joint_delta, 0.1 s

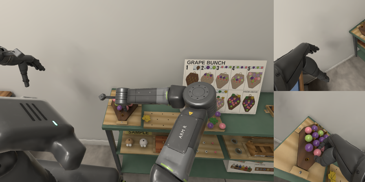R joints 113 28 -114 110 60 -65 89, 513 -69 56, 0 0 -100, 100 5 0, 13, tips 15 27 124, 15 66 125, 7 43 67, -10 41 60, -22 40 54. L joints -11 121 37 106 103 -66 36, 466 333 290, 0 0 -100, -100 0 0, 96, tips 15 12 123, 21 -106 124, 4 -106 125, -13 -107 122, -28 -104 102. Torso joints 239. Base. Camera -26 -205 714, 71 10 -70, 11 -99 -2

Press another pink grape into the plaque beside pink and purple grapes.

R484498494497482505509487t505538482i507464481m500501498r499501498l500501499 L499501500499500501499500 B500500500
